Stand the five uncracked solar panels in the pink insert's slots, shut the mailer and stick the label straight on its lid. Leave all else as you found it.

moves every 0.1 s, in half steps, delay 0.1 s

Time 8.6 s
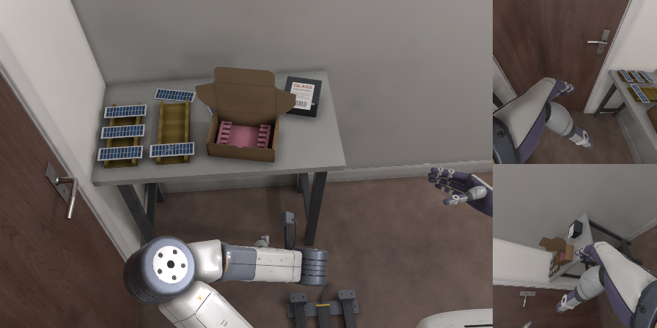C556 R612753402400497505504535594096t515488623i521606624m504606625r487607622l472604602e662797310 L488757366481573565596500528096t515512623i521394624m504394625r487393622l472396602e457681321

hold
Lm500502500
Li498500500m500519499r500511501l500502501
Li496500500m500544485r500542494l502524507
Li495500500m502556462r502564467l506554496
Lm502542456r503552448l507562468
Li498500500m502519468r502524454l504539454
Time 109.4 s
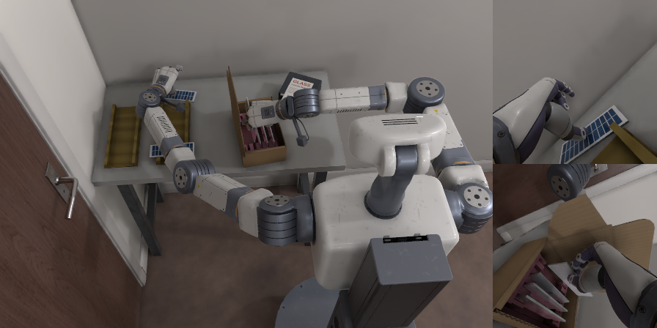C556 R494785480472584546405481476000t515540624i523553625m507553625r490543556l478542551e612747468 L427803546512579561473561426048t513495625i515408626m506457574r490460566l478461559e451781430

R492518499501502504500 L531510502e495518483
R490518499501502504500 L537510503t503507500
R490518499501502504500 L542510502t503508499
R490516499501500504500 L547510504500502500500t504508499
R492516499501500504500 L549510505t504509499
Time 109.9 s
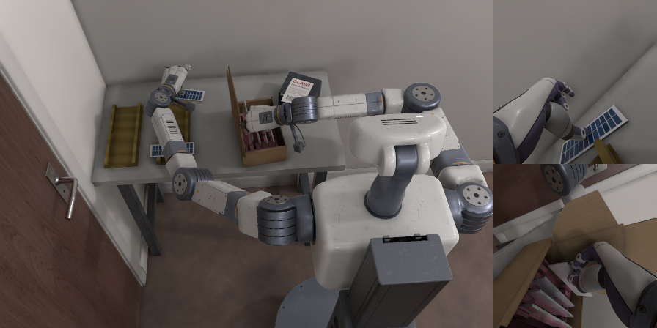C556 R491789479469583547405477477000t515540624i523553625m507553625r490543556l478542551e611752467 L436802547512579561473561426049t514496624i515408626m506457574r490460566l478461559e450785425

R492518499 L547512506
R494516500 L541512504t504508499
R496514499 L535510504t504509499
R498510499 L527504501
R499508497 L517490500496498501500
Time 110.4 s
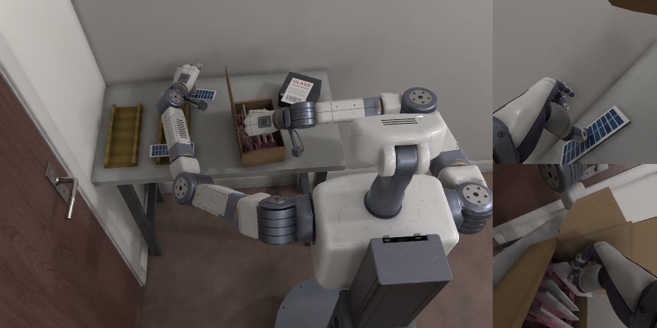C556 R490793479468582547406476478000t515540624i524553625m507553625r490543556l478542551e610755467 L445802547512579560472561426051t515498624i515408626m506457574r490460566l478461559e450787424

R499506497498500499500 L506472494489496500500t501501499i500504498
R501506498494500500500 L500452483480496503500t499490494i500511486
R499504502490498499500 L498446470470494506500t497485488i500511485
R498506506491498497500 L494470462465490509500t498491493i500503492
R498506506491498497500 L493498461463490508500t499495492i500500496
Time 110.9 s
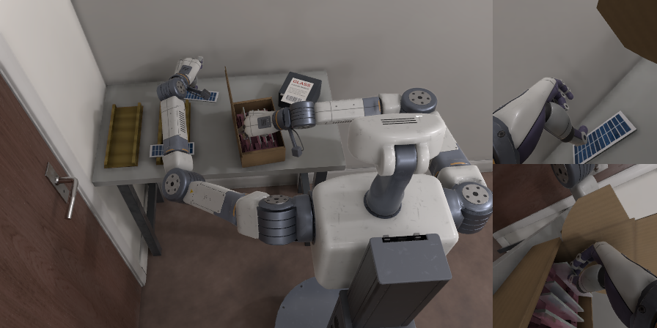C556 R490794479468585542406475478000t515540624i524553625m507553625r490543556l478542551e610755467 L445793541505590544474543414037t515490615i515419612m506457574r490460566l478461559e443778421

R497510503 L491528478463490508500t500497498i501502498l501500500
R497514503496500499500 L493544495463490508500t500494498i501507497m500500498r500500498l501500499
R497518501 L497552509463490508500t500498497i500500499m500499500r499500500l501500500
R497518501 L497550516465490509500t500500497m500500501r500500501
R497518501 L498544516468492508500m500500501r500500501l500500501
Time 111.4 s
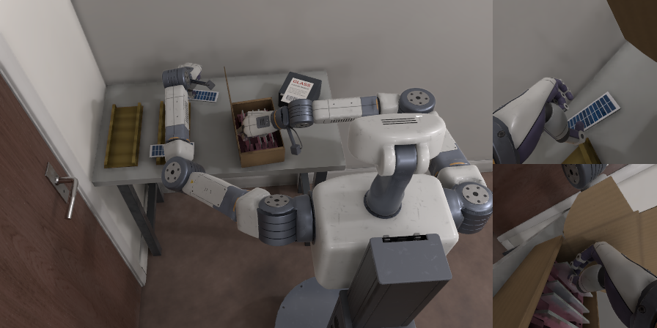C556 R490798479469587539405475479000t515540624i523553625m507553625r490543556l478542551e609756467 L443804539496599513481512403032t515486610i515421610m506456574r490460566l479461559e447773430

R497514501 L500536513472494507500
R497510501 L499520508483496505500
hold
hold
L498500499
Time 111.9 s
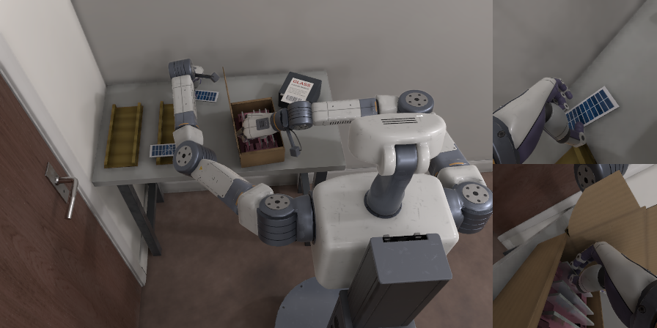C556 R489799479469587539405475479000t515540624i524553625m507553625r490543556l478542551e609758467 L443809540492600500484499401034t515487610i515420610m506456574r490460566l479461560e453770437

hold
hold
Rt502514494i498492497m499492496 L502512494
Rt500505498i499497499m500497499 L504524489
Rt500499500i500501500m500501500 L504528489
Rt500497500i500503500m500503500 L503524492
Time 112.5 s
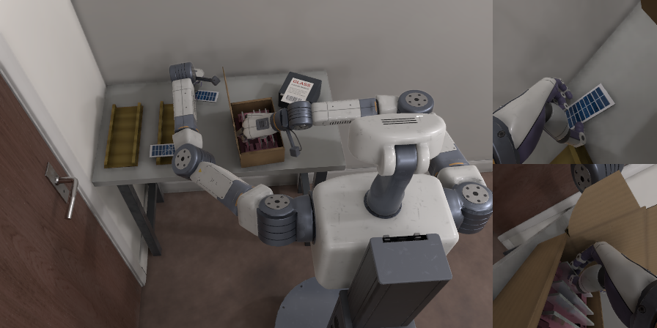C556 R489799479469587539405475479000t515539624i523554626m507554626r490543556l478542551e609758467 L443812538492600500483499401034t515487610i515420610m506456574r490460566l479461560e452772435

R500498500t500496500i500504500m500504500 L501516496
R500492500t500497500e504488501 L501512498t501495497i501505497
R500480500t500499500m500503500e501480503 L500512500
R499470502m500502499 L500512500t501495497i501505498e498496499
R504454501 Lt501497499i501505500
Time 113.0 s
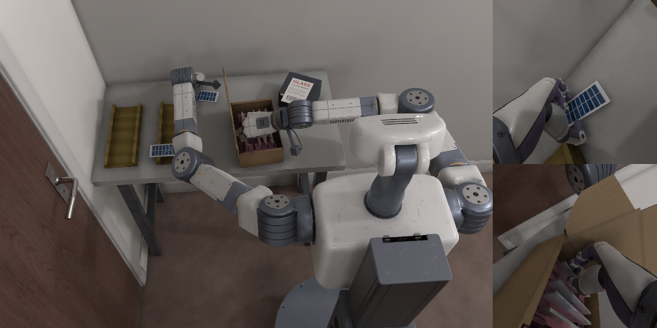C556 R489796479469587539405475479007t515536624i523558626m507558625r490543556l478542551e609754467 L444814538493600501484499401028t516483607i516423607m506456574r490460566l479461560e451773434

R512444502499500502500t500495500i500507499m500508499r500499502l500499501 Lt500496500i500504500m500500499r500500499l500500499
R532436501500502506500t500494500m500508500r500498504l500499503 Lm500500497r500500497l500500498
R549430500499504510500i500506500m500505501r500499503l500499504 Ll500500497
R556422497499508515500r500499506l501498506 Lt500496499m500500497r500500497
R554416492500510519500m499499500r500499505 L500506500r500499498
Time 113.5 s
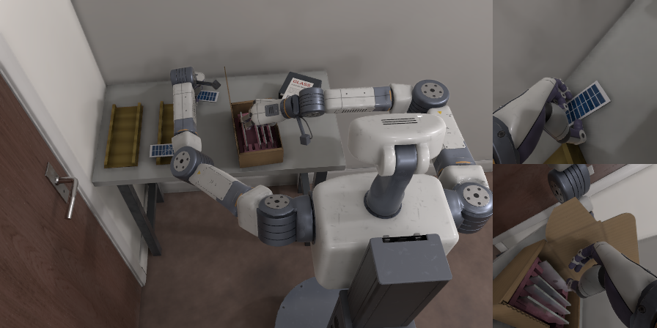C556 R497781479465585539407470480019t515530624i523564625m507565625r490541559l478541554e616749468 L444814538493600501484499401028t516483607i516424607m506456572r490460564l478461557e451773434

R549410488498510523500t500499501r500500504l500500503 L500504500
R545408488498510525500r500500502l500500502e559492500
R540410489498510525500r500500502 L500502500
R537406486498510525500
R535406485498510525500 L500500500
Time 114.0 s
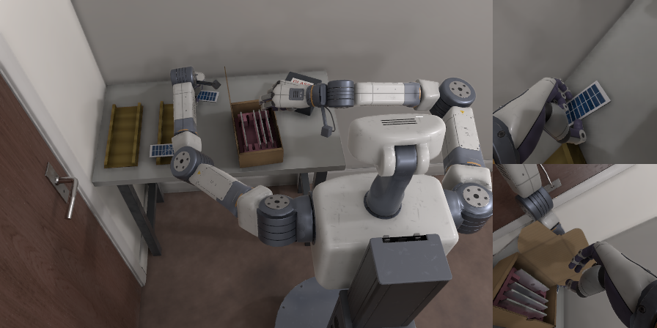C556 R508757476452577542413451489020t515529625i523565625m506564625r490541565l478540559e632747467 L444814538493600500484499401027t516482607i516423607m506456570r490459562l478461557e451773434

R533406484500510525500r500500501
R529406483500510525500l501500501 L500498500
R527408484498512525500
R520426486497510520500 Lt500495499i501507498m500500498r500500499l501499499
R512448489499506515500
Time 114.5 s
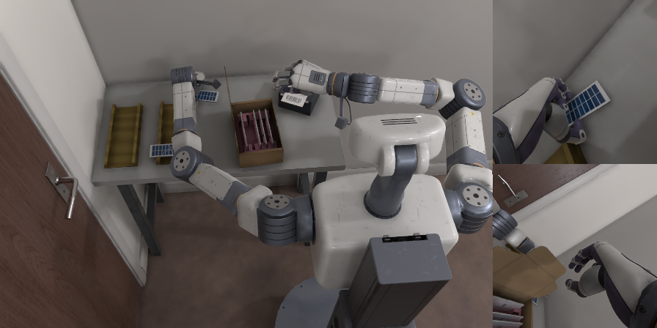C556 R516731471439565547427432499020t515529625i523565625m506564625r490540566l479539560e638747466 L444814538492600500483499401027t516482607i516423608m506456570r490459562l478461556e451773434

R505472493501502509500 Lt500493499i501508498m500500498r500499498l500499498
hold
R500500500500500500500 L500498500t500492498i501509498m500500498r500499498l500500498
Lt501490497i502509497
hold
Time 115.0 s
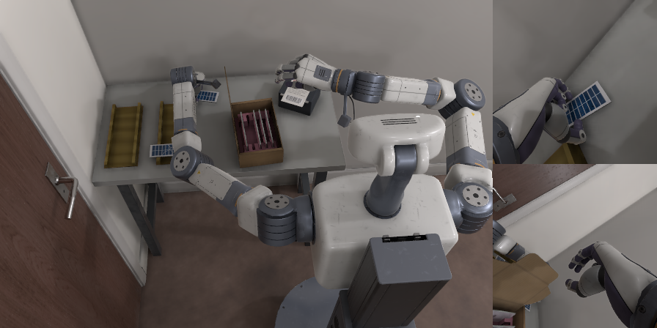C556 R517727471438562547429429499020t515529625i523565625m506564625r490540566l479539560e638747466 L444814538492600500483499401027t516482607i516424608m506456567r490458559l478460554e451773434

L500498500t501489497i502511496m500499498r500500498l500499499
L500496500
L500488500t500489497i501513496m500499498r500499498l500499499
L500480500
L499464497501502498500t500487496i502514495m500500498r499499498l500500499
L496446494501506496500
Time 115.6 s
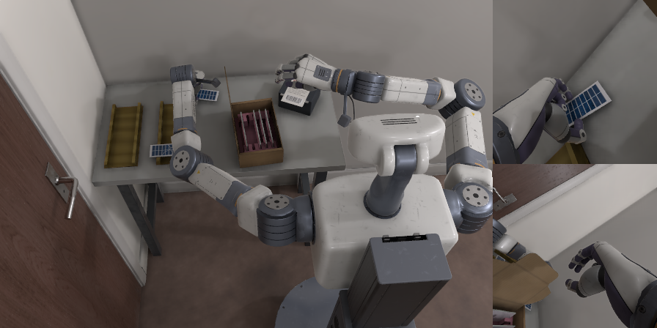C556 R517727471438562547429429499020t515529625i523565625m506564625r490540566l479539560e638747466 L444812538492600500483499401028t517482607i516424608m506455565r490457557l478459552e451772434

L491428484505512493500
L489416473508522488500
L487408464510530484500
L491406461510532482500
L496402458511532481500
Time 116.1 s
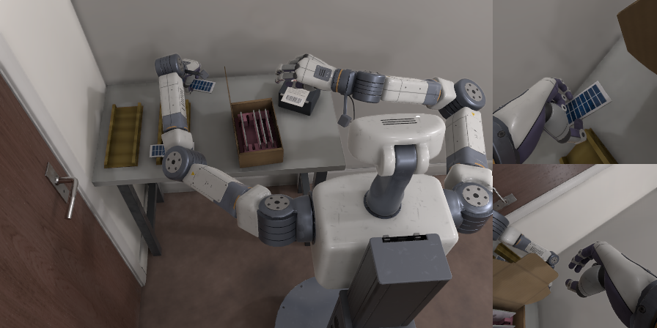C556 R517727471438562547429429499020t515529625i523565625m506564625r490540566l479539560e638747466 L442793533501600506469506405027t517482607i517423608m506455563r489457556l478459552e446767431

L503402456511532481500
L510402455510532482500
L516404455510532482500e487466493
L520402454510532482500e492468493
L525406454510530482500
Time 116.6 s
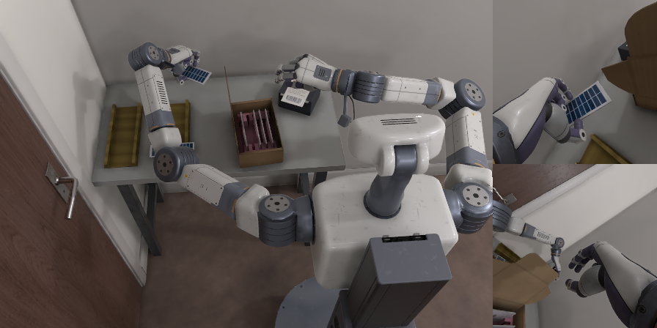C556 R517727471438562547429429499020t515529625i523565625m506564625r490540566l479539560e638747466 L444768522519597513446522419027t517482607i517423608m506455563r489457556l478459552e442760428

L531410454510532482500
L538416452510532482500
L545420452511532481500
L552424450511532481500
R500500500 L557432452510532482500
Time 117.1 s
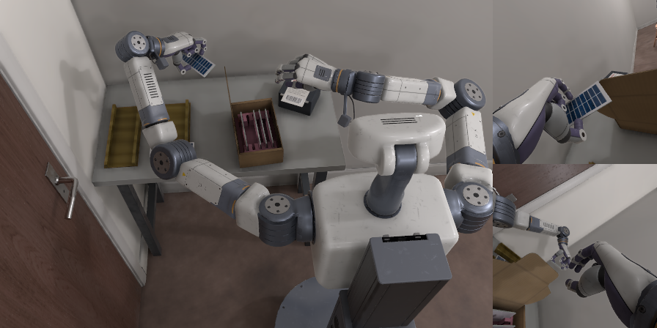C556 R517727471438562547429429499020t515529625i523565625m506564625r490540566l479539560e638747466 L455743509540590515430541442027t517482607i517423608m506455563r489457556l478459552e441755428

L564442453510532482500
L569452455509534480500
L574464454509534480500e510524508
L579476456510532482500e511532506
L586490456510532482500e513542505
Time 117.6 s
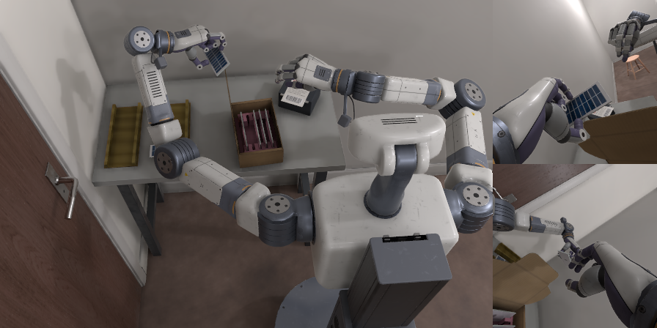C556 R517727471438562547429429499020t515529625i523565625m506564625r490540566l479539560e638747466 L473729496557582510424557468027t517482607i517423608m506455563r489457556l478459552e443759430

L591502458510532482500e519550507
L594518461510532482500e523560506
L595530466510530482500
L594542470509528482500
L581542476507524486500
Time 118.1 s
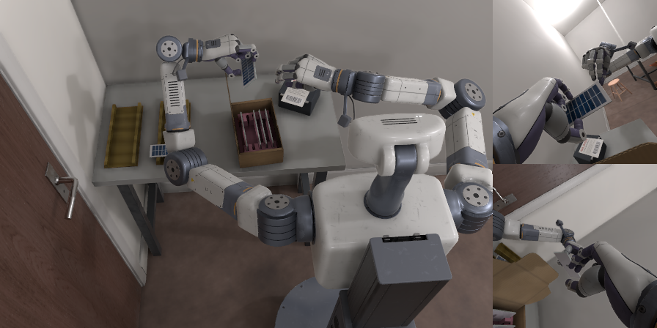C556 R517727471438562547429429499020t515529625i523565625m506564625r490540566l479539560e638747466 L497732486570572500428570495027t517482607i517423608m506455563r489457556l478459552e450774432

L560536481506518489500
L538524488
L517510495501504496500
hold
hold
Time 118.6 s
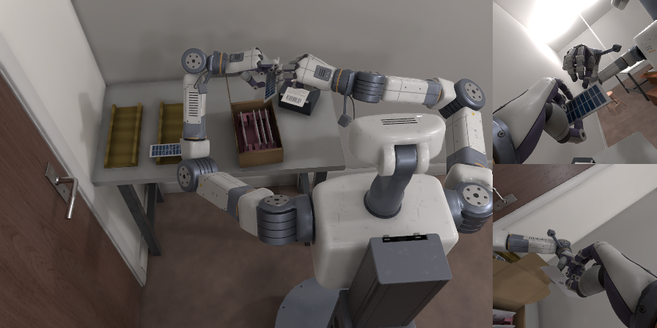C556 R517727471438562547429429499020t515529625i523565625m506564625r490540566l479539560e638747466 L509739482574567494433574505027t517482607i517423608m506455563r489457556l478459552e454781432

hold
R491508501498502499500t500504499i500499500
R483518505496502499500t501509498i500496499m500497499r500500498l500500498
R478524507496502499500t500504499i500498500m500499500r500500499l500499500 Lt499488496l501499499
R480522510498502499500t501507498i500496499m500497499r500500498l500500498
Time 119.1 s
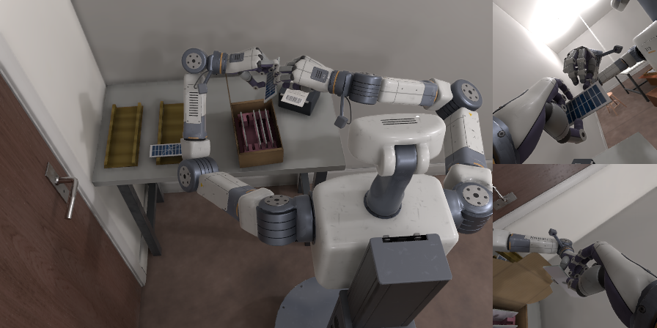C556 R515729471438563547429430501013t515534624i523562625m506563625r490540565l479540559e636748467 L509738482574567494434575505027t517482607i517423608m506455563r489457556l478459552e454781432

R482520509t500499500i501500500m500500501r500500501l500500501
R485518507t501506498i500497499m500497499r500500499l500500499 L500500500
R490514505t499499502i500497501m500497501r500500501l500500501
R494506504m500496501r500500501
R499502502t499499502i500497501m500497501e500496500
